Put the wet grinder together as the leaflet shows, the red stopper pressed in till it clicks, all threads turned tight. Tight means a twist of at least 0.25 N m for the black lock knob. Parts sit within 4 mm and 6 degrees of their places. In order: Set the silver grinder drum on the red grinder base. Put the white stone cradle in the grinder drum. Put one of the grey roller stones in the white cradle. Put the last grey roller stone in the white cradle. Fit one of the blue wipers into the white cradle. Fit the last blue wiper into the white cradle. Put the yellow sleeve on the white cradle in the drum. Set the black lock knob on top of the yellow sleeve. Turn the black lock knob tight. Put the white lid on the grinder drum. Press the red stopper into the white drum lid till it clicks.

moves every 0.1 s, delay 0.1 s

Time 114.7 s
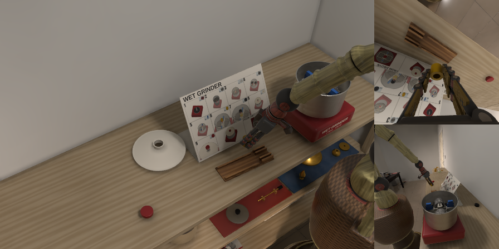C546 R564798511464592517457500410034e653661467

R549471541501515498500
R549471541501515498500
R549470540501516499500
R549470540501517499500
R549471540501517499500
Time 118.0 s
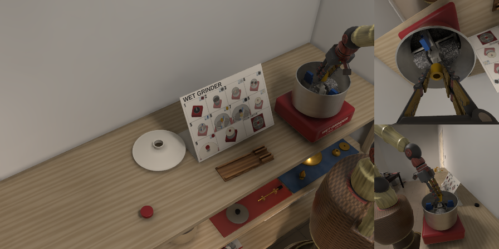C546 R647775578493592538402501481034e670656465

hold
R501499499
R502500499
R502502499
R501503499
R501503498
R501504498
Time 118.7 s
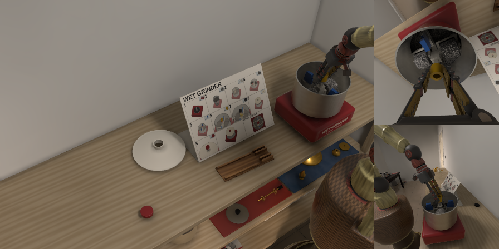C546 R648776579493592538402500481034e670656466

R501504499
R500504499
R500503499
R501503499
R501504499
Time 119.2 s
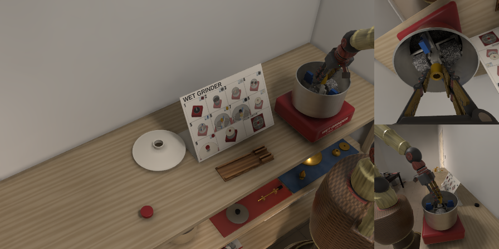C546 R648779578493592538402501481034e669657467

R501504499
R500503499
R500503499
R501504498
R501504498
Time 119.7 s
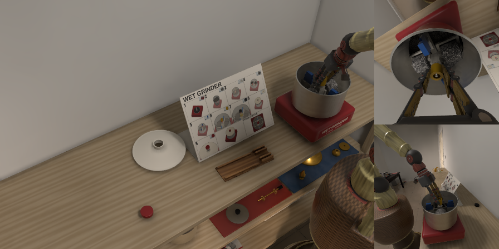C546 R648782578493592538402501481034e669657469

R501503499
R500503499
R500504499
R501504499
hold
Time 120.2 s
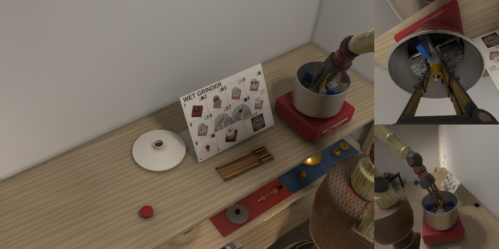C546 R648785578493592538402501481034e669657470

hold
hold
R500499498500500500514
hold
hold
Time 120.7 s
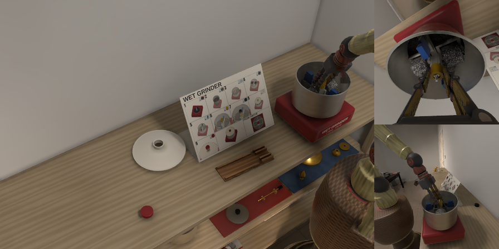C546 R648785578493592539402501481034e669658471

hold
hold
hold
hold
hold
R501492499
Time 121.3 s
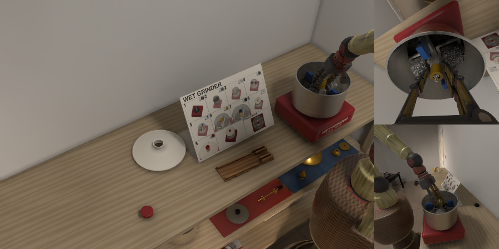C546 R648785578493592538402501481048e669658471

R501485499
R500475500
R497468501
R491463506500498500500
R484463512500496499512
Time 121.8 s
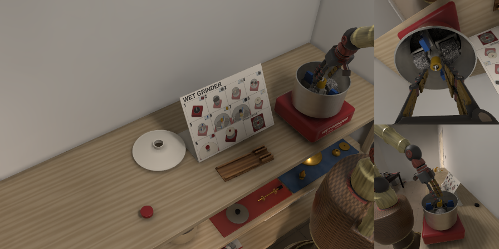C546 R647774579493592539402501480048e669656466

R475468519501493499500
R467475524501492499500
R459483530501490500500
R454490535501489500500
R451493537501490500500
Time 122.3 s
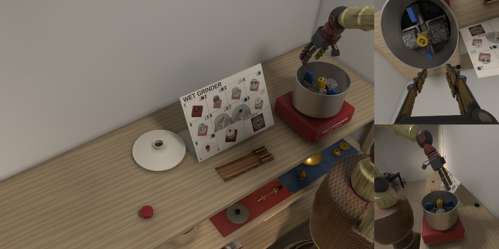C546 R630761592489592538406503466059e667655472

R449494537502490500500
R449495537501490500500
R450496536500490499500
R451500536499491498500
R453507534497492498500
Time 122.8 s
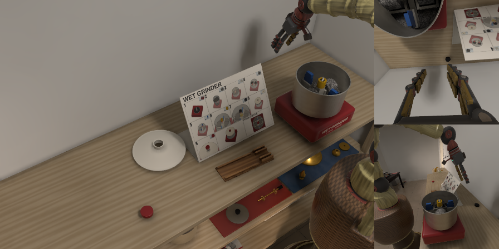C546 R603759612485593535414505450060e655661495

R457516531494493497500
R462525528493494496500
R467535523492495495500
R471543519492495495500
R475550517492496496500
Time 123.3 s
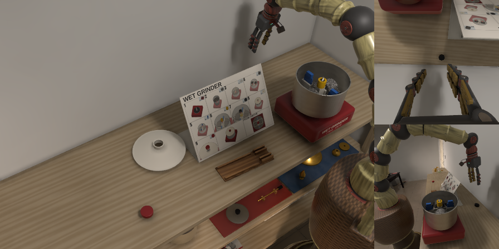C546 R581773628490597520420504440060e638678521

R477555515493497496500
R480557514493497496500
R481556512493497496500
R484553510494497497500
R487550507496498498500
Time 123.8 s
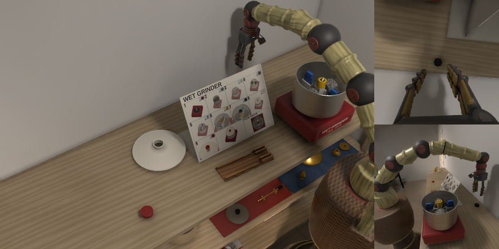C546 R569803637498600504424501435060e624707543

R492541504497499498500
R495532502498499499500
R497521500
R499513499
R500505498
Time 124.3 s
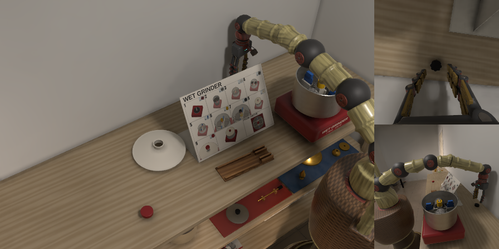C546 R566822640500600499426500433060e618728551

R501502498
hold
hold
hold
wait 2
R500497496
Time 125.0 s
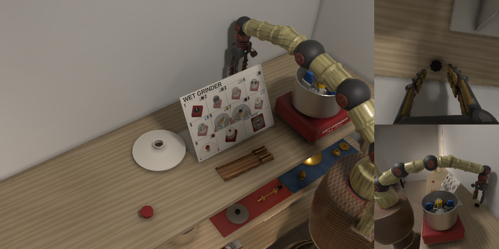C546 R566823640500600500426500433060e618729551

hold
hold
R501498498
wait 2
R501501498
R502506498
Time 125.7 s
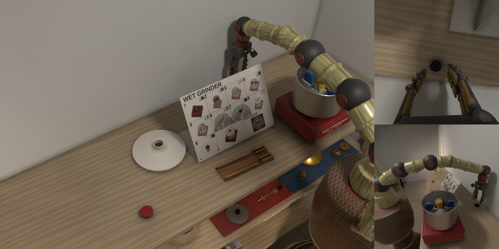C546 R566823640500600500426500433060e618729551

R503514498
R503520498
R502523498
R501521498500500500460
R501514498500500500460
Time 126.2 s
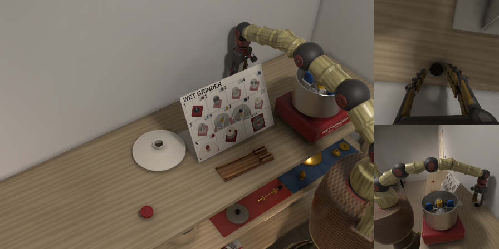C546 R567832640500600499426500433060e617733552

R501507497500500500460
R501501497
R501498497501500500460
R500498498501500500460
R500498498500500500460
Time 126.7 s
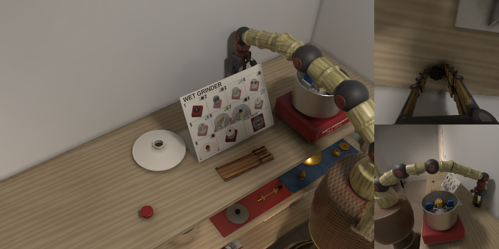C546 R567837640500600499426500433042e617735552

R500498498500500500490
R501498498500500500490
R501498498500500500490
hold
hold
